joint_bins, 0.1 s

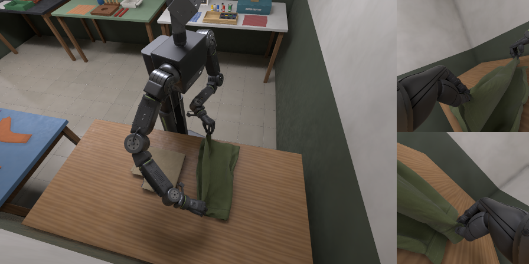R joints -6 60 -7 66 127 -32 -78, 461 -533 77, 30 8 -95, 91 26 31, 0, tips 12 29 104, 19 40 105, 4 40 106, -11 38 102, -23 39 92. L joints 12 14 -89 112 -53 -67 95, 288 -144 131, 40 -47 -79, -86 11 -50, 0, tips 12 -30 105, 17 -41 105, 3 -40 106, -11 -38 103, -23 -40 92. Torso joints 841. Base. Camera 568 -700 1045, -31 48 -82, 87 49 -4

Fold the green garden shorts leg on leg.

129 126 129 125 128 125 124 0 128 128 128 128 128 128 128 128 128 128 128 128 128 128 128 125 125 128 123 128 127 129 0 128 128 128 128 128 128 128 128 128 128 128 128 128 128 128 128 128 128 128
